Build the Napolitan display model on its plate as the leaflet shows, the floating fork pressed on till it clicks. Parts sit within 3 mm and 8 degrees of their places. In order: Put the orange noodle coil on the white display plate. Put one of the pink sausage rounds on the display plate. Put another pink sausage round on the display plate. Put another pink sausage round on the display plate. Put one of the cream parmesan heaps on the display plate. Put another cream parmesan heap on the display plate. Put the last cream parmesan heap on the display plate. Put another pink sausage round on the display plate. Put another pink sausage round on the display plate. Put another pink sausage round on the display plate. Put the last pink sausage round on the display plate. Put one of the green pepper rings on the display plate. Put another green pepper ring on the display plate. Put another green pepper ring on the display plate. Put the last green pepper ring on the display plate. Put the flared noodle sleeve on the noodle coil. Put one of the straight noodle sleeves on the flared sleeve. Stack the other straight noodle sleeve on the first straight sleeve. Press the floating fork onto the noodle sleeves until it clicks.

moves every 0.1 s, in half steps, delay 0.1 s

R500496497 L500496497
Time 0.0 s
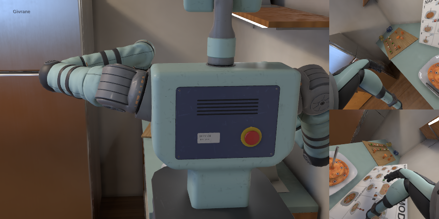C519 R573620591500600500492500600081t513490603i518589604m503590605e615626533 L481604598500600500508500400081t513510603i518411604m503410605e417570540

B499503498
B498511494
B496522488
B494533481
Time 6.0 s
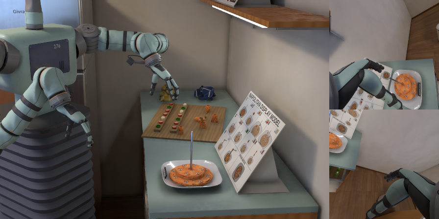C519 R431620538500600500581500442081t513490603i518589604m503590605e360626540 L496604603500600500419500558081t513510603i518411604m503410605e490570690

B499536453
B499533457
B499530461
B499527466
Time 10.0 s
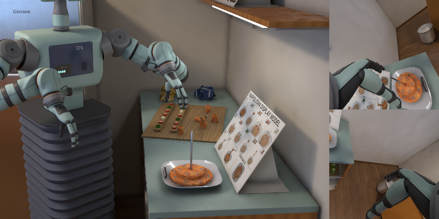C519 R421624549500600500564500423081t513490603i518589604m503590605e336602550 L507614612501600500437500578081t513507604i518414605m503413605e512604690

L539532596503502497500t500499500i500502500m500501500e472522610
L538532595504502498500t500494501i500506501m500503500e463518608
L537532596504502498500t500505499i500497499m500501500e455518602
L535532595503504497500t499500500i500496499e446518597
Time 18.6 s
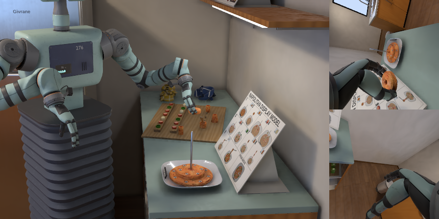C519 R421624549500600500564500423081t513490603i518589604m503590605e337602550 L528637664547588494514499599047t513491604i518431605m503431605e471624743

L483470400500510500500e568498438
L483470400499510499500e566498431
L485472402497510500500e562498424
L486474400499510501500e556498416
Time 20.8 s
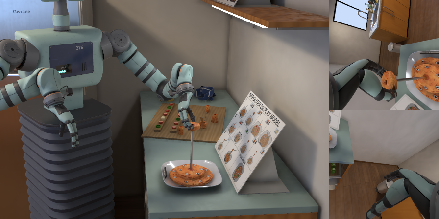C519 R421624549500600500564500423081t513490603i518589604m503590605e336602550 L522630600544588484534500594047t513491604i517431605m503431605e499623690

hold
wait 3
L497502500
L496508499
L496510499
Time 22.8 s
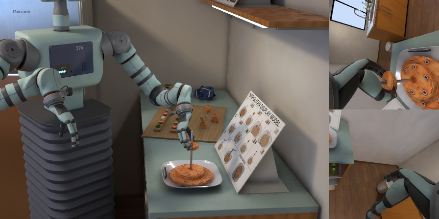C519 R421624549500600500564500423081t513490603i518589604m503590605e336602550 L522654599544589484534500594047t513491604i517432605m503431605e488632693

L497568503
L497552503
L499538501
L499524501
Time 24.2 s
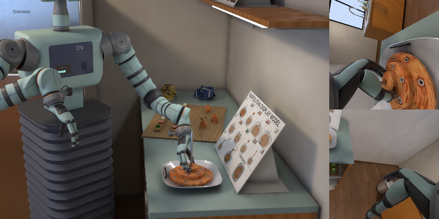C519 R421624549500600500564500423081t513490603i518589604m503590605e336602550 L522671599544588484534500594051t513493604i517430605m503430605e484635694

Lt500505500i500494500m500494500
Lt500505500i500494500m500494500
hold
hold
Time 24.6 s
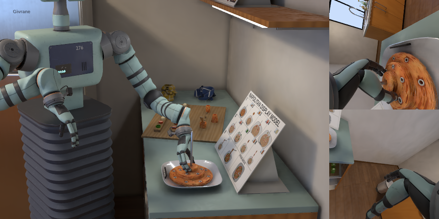C519 R421624549500600500564500423081t513490603i518589604m503590605e336602550 L522671599544588484534500594059t512497604i517425605m503425605e484635694

hold
L499496501
L499492501
L500482503
L497472506
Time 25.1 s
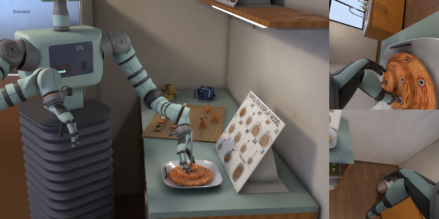C519 R421624549500600500564500423081t513490603i518589604m503590605e336602550 L522671599544588484534500594063t512499604i517423605m503423605e484635694

L488458522e499500518
L479450546t500499500e495502538
L473456570501496501500
L471466590500492503500t500498500i500501500
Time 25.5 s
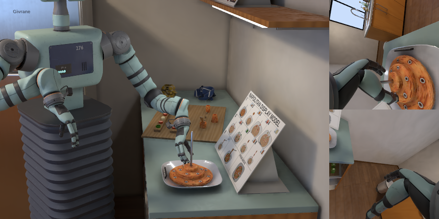C519 R421624548500600500564500423081t513490603i518589604m503590605e336602550 L519663604544588484534500594063t512499604i517423605m503423605e484635699

L476478603500486506500t500499500m500501500
L485490605502480507500t500498500i500502500m500502500e463498585
L492498607503474508500t500495500i500503500e455496581
L496500608503472511500t500498500m500502500e452490578
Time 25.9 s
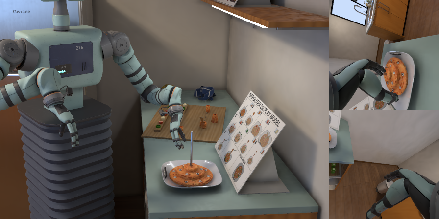C519 R421624549500600500564500423081t513490603i518589604m503590605e336602550 L514658625543590488525501597061t512497604i517424605m503424605e478635718

L499502608502470510500t500496500i500503500
L499506608502468510500t500499500m500503500
L500506609502468510500t500496500i500502500m500501500
L500506609502468510500t500492500i500505500m500503500
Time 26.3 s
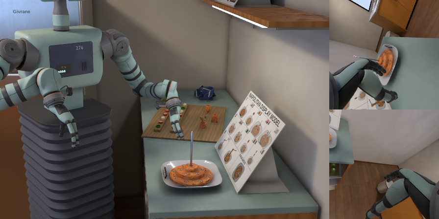C519 R421624549500600500564500423081t513490603i518589604m503590605e337602550 L514659649537593498502501600054t513494604i517427605m503426605e467632736

L502506608499468510500t500499500i500501500m500501500e434474557
L502506608499468510500t500495500i500504500m500503500e431474551
L499504608499468510500t500502500i501500500m500503500e434468548
L499504608499468510500t500501500i500501500e437466542
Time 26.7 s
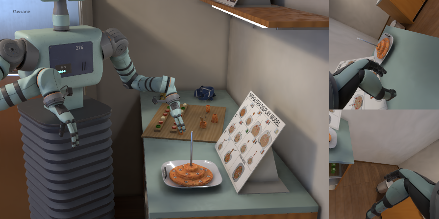C519 R421624549500600500564500423081t513490603i518589604m503590605e337602550 L514661673529596506478501598048t513490604i517430605m503428605e453625749

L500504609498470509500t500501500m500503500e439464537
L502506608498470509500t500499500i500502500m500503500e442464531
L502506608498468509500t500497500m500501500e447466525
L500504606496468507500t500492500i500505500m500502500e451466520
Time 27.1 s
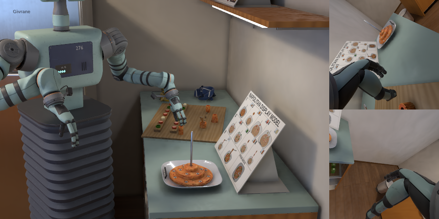C519 R421624549500600500564500423081t513490603i518589604m503590605e337602550 L515662697520598509456501590046t513490604i518431605m503432605e439617758

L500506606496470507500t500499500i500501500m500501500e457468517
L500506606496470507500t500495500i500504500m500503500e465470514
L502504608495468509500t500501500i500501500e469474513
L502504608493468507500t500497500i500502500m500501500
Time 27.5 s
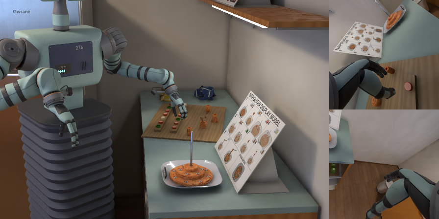C519 R421624549500600500564500423081t513490603i518589604m503590605e337602550 L515664721511599509436500577039t513486604i518435605m503433605e430610762

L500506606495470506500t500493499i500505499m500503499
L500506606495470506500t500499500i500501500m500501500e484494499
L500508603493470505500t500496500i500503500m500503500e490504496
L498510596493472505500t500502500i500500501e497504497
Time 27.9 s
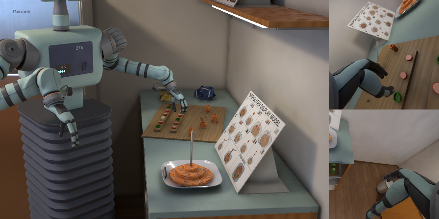C519 R421624549500600500564500423081t513490603i518589604m503590605e337602550 L515665745504600505420500559031t513481604i518439605m503436605e426606764

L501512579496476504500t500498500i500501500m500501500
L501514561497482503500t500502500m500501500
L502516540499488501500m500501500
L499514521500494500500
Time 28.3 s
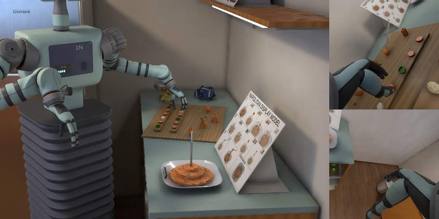C519 R421624549500600500564500423081t513490603i518589604m503590605e337602550 L515669763500600500410500544030t513481604i518439605m503438605e426607763

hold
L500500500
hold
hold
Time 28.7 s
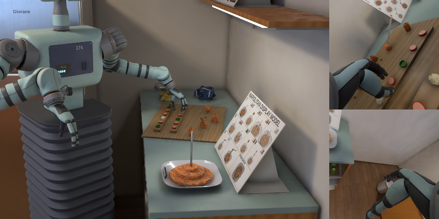C519 R421624549500600500564500423081t513490603i518589604m503590605e337602550 L515671766500600500409500541031t513483604i518439605m503438605e427608763

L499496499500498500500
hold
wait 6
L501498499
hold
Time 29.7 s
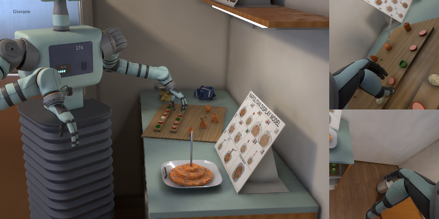C519 R421624549500600500564500423081t513490603i518589604m503590605e337602550 L515671766500600500409500540031t513483604i518439605m503438605e426608763

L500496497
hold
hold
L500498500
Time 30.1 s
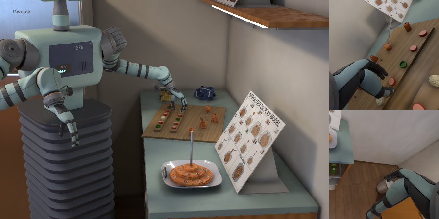C519 R421624549500600500564500423081t513490603i518589604m503590605e337602550 L515671766500600500409500540031t513483604i518439605m503438605e427608763

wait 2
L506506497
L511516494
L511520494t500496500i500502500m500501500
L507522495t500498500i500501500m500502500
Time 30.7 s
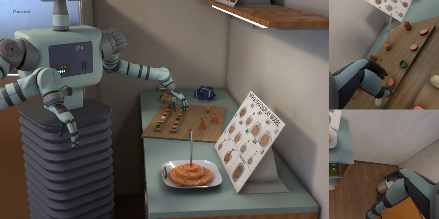C519 R421624549500600500564500423081t513490603i518589604m503590605e337602550 L517673765500600500409500540031t513483604i518439605m503438605e428609762

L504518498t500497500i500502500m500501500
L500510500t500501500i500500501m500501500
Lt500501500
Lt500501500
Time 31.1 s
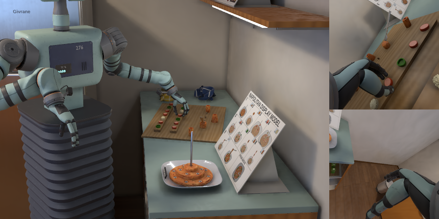C519 R421624549500600500564500423081t513490603i518589604m503590605e337602550 L518678765500600500409500540028t513480604i518440606m503440605e430612761

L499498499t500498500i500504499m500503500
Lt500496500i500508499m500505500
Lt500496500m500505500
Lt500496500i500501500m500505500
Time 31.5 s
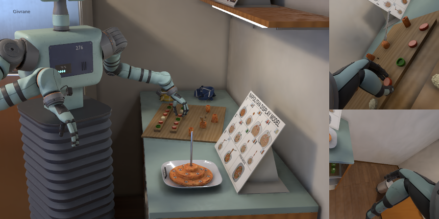C519 R421624549500600500564500423081t513490603i518589604m503590605e337602550 L518678765500600500409500540023t513479604i518443606m504443605e430612761

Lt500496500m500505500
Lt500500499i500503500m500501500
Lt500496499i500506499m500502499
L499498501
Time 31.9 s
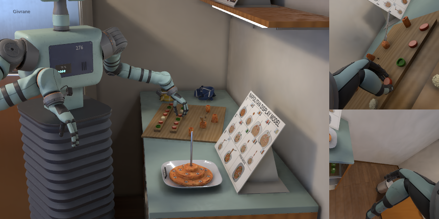C519 R421624549500600500564500423081t513490603i518589604m503590605e337602550 L518678765500600500409500540020t513477604i518443606m503444606e430612761

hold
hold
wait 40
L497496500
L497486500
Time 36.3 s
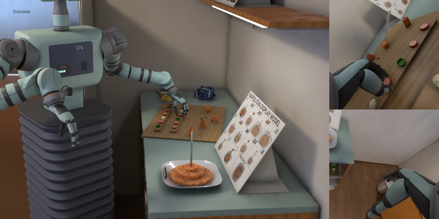C519 R421624549500600500564500423081t513490603i518589604m503590605e337602550 L518678765500600500409500540019t513476604i518444606m503445606e430612761

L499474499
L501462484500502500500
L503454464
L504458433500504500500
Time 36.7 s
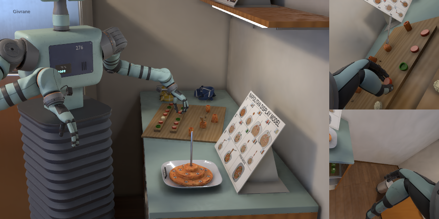C519 R421624549500600500564500423081t513490603i518589604m503590605e337602550 L518672762500600500409500541017t513476604i518446605m503446605e429609762

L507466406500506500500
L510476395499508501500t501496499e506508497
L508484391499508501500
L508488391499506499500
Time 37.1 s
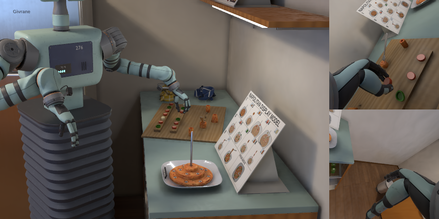C519 R421624549500600500564500423081t513490603i518589604m503590605e337602550 L519666742500600501411499545017t513476604i518446605m503446605e429607763

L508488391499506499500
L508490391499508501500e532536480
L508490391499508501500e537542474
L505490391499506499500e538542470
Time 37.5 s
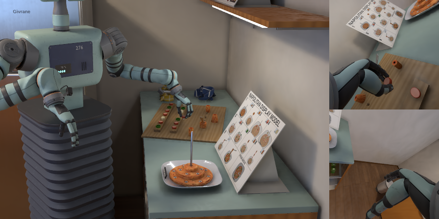C519 R421624549500600500564500423081t513490603i518589604m503590605e337602550 L521664718500600500413499550017t513476604i518446605m503446605e434614760

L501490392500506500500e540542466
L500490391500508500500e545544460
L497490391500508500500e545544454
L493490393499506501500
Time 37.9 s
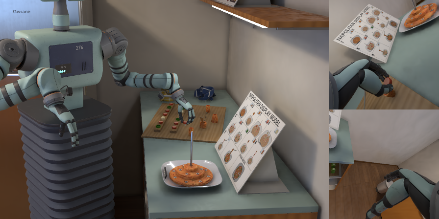C519 R421624549500600500564500423081t513490603i518589604m503590605e337602550 L521662690500600501416500554017t513476604i518446605m503446605e446626749

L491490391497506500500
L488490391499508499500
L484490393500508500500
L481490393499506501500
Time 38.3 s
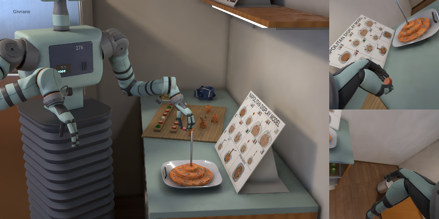C519 R421624549500600500564500423081t513490603i518589604m503590605e337602550 L519661669500600500419500558017t513476604i518446605m503446605e453633739

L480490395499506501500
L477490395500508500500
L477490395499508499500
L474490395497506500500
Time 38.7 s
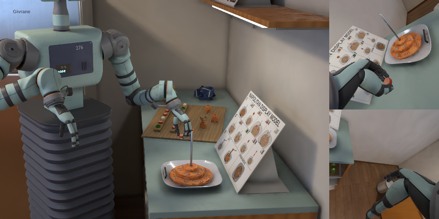C519 R421624549500600500564500423081t513490603i518589604m503590605e337602550 L515659645500600501422500562017t513476604i518446605m503446605e461640721

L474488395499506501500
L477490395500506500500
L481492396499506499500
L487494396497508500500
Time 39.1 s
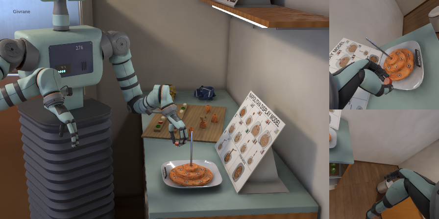C519 R421624548500600500564500423081t513490603i518589604m503590605e337602550 L509658618500600501425500566017t513476604i518446605m503446605e466644695

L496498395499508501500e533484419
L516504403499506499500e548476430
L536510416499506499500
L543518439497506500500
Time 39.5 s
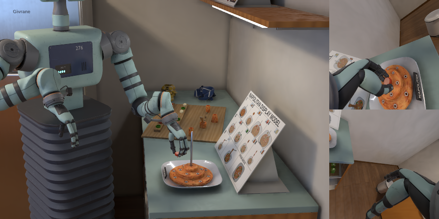C519 R421624548500600500564500423081t513490603i518589604m503590605e337602550 L511659598500600501428499569017t513476604i518446605m503446605e472640682

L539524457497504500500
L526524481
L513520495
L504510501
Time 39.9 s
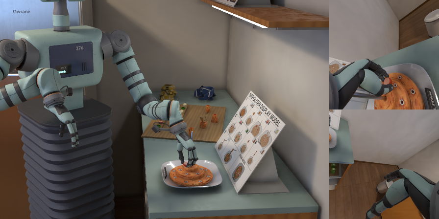C519 R421624548500600500564500423081t513490603i518589604m503590605e336602550 L518664589500600501430499571017t513476604i518446605m503446605e478636674

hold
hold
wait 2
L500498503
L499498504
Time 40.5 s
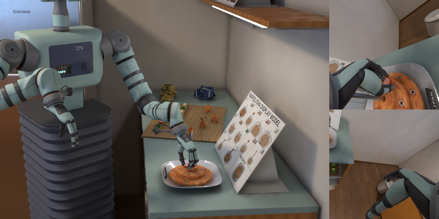C519 R421624548500600500564500423081t513490603i518589604m503590605e336602550 L518665589500600500430500571017t513476604i518446605m503446605e478636675

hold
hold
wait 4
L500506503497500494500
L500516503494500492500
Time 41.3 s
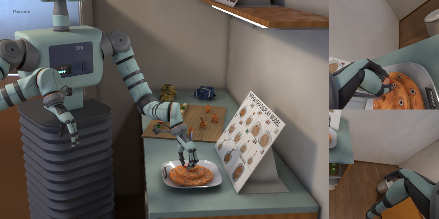C519 R421624548500600500564500423081t513490603i518589604m503590605e337602550 L518666589500600500430500571017t513476604i518446605m503446605e478636675

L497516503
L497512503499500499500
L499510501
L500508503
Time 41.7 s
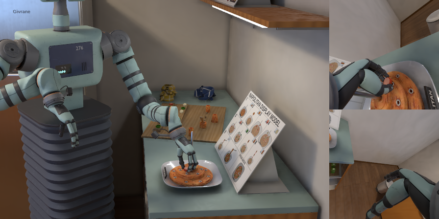C519 R421624549500600500564500423081t513490603i518589604m503590605e336602550 L518670589504600498430504571017t513476604i518446605m503446605e478637677

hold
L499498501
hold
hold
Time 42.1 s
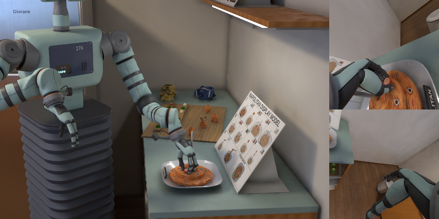C519 R421624549500600500564500423081t513490603i518589604m503590605e337602550 L518671589504600498430504571017t513476604i518446605m503446605e477637677

L500504503
L500508503t500497500i500502500
L499504501t500499500i500501500
Lt500501500i500499500m500499500
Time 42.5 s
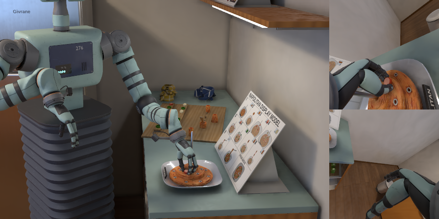C519 R421624549500600500564500423081t513490603i518589604m503590605e337602550 L518672589504600498430504571017t513476604i518446606m503446605e477637678

Li500499500m500498500
Lt500502500i500498500m500497500
Lt500503500i500497500m500497500
Lt500505500m500497500
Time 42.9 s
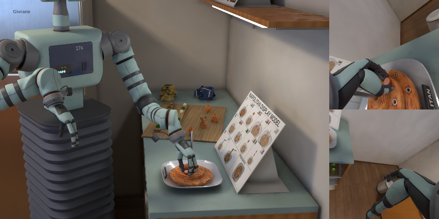C519 R421624549500600500564500423081t513490603i518589604m503590605e337602550 L518672589504600498430504571020t513477604i518444606m503444605e477637678

hold
Lt501505500
hold
hold
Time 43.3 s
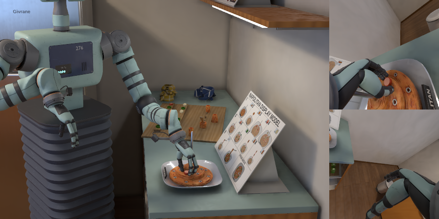C519 R421624549500600500564500423081t513490603i518589604m503590605e337602550 L518672589504600498430504571027t513481604i518442606m503441605e477637678

hold
L500494503
L499480504
L493466507500502500500t500499501i500498500m500499500
L474452525500508500500
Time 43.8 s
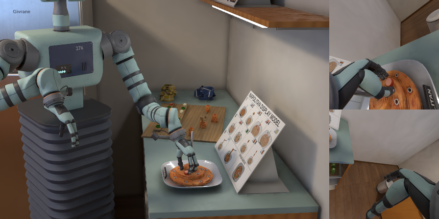C519 R421624548500600500564500423081t513490603i518589604m503590605e337602550 L517668590504600498430504571029t513483604i518442606m503441605e477637678

L457444550500514500500t499498500
L456452574500520500500t499499500e493512567
L467464592501526501500
L489478604501532501500
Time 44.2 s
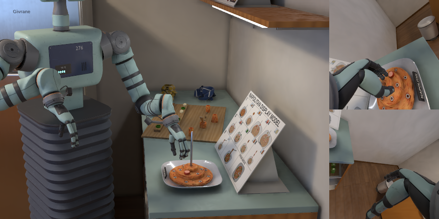C519 R421624548500600500564500423081t513490603i518589604m503590605e336602550 L510659602504600497439505579028t513481604i518440606m503440605e475640687

L506490609501534501500
L517494608503534503500
L523498608503534503500
L526500608501534501500e514452606
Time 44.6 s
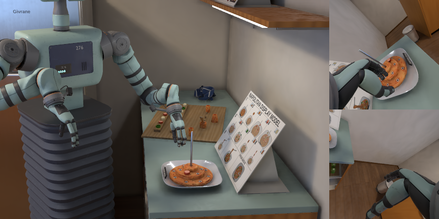C519 R421624549500600500564500423081t513490603i518589604m503590605e336602550 L511657625503600497461504592028t513481604i518440606m503440605e479636712

L527498606501534501500t500501500m500499500e508450597
L527498606501534501500e505446586
L528500605501534501500e500446576
L530500606501534501500e497448565
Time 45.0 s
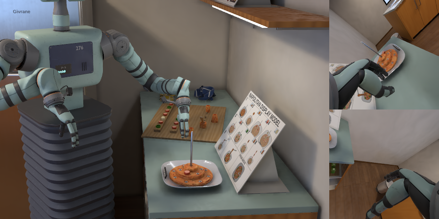C519 R421624549500600500564500423081t513490603i518589604m503590605e337602550 L518658651501600497490503599029t513482604i518440606m503439605e480622738

L529500608501534501500e494454554
L523500608501534501500e491460546
L520500608503532500500e490464540
L516498610503528500500e487466537
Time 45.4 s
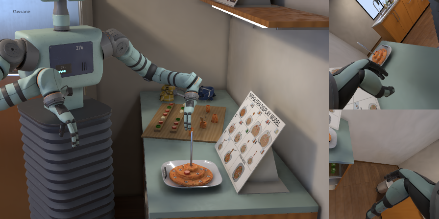C519 R421624549500600500564500423081t513490603i518589604m503590605e337602550 L523658672500600498513502599030t513482604i518440606m503439605e478616746

L510498610501526501500i500499499
L505500610501524501500
L498500609503522500500
L492500609503520500500
